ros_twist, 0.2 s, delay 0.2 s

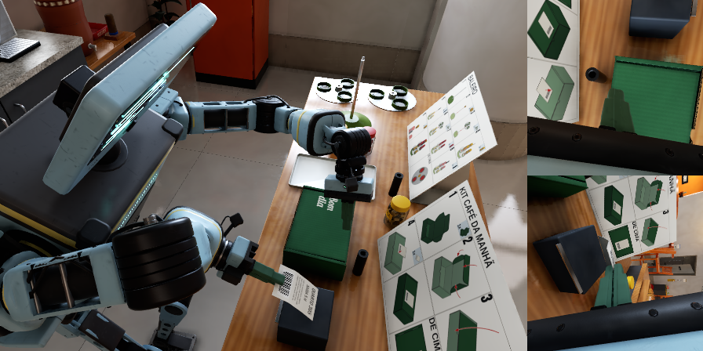R 476 -28 165, 93 0 -38, 38 -2 93, 0. L 606 182 141, 14 -42 -90, -98 10 -20, 0. Base. Camera 545 -437 856, -18 71 -68, 97 25 1

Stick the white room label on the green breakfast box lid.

right_twist: {linear: {x: 0.000, y: 0.001, z: 0.006}, angular: {x: 0.00, y: 0.00, z: 0.00}}
right_gripper: {position: 0.000}
left_twist: {linear: {x: 0.000, y: 0.000, z: 0.000}, angular: {x: 0.00, y: 0.00, z: 0.00}}
left_gripper: {position: 0.000}
cmd_vel: {linear: {x: 0.000, y: 0.000}, angular: {z: 0.00}}
